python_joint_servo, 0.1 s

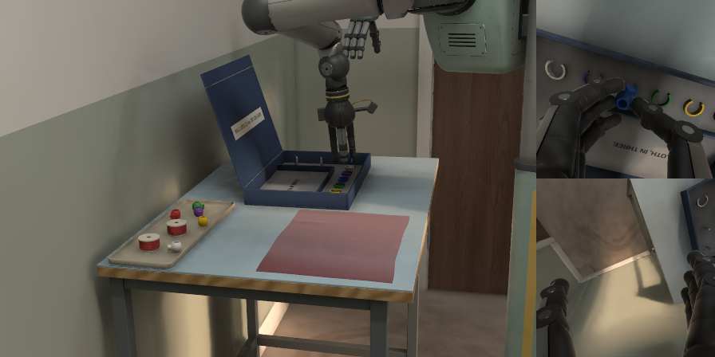R joints 132 48 -129 106 -77 24 51, 514 -320 298, 0 0 -100, 0 100 0, 126, tips 0 -75 145, 23 74 147, 0 74 147, -23 74 147. L joints 84 18 -105 110 -71 -8 121, 395 14 71, -6 -9 -99, -53 85 -4, 15, tips 0 15 144, 23 -11 145, 0 -18 147, -23 -11 144. Torso joints 783. Base. Camera -499 1568 535, 57 -78 -28, -81 -58 -4
right.servo_j([2.299, 0.832, -2.260, 1.843, -1.336, 0.417, 0.894])
right.gripper.move(0.126)
right.move_thumb(0.000, -0.075, 0.145)
right.move_index(0.023, 0.074, 0.147)
right.move_middle(0.000, 0.074, 0.147)
right.move_ring(-0.023, 0.074, 0.147)
left.servo_j([1.458, 0.322, -1.829, 1.912, -1.236, -0.138, 2.116])
left.gripper.move(0.015)
left.move_thumb(0.000, 0.015, 0.144)
left.move_index(0.023, -0.011, 0.145)
left.move_middle(0.000, -0.018, 0.147)
left.move_ring(-0.023, -0.011, 0.144)
torso.move(0.783)
base.move(0.000, 0.000, 0.000)

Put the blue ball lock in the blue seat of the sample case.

left.servo_j([1.423, 0.311, -1.847, 1.881, -1.210, -0.174, 2.099])
left.gripper.move(0.001)
left.move_thumb(0.000, 0.009, 0.142)
left.move_middle(0.000, -0.008, 0.143)
left.move_ring(-0.023, -0.011, 0.145)
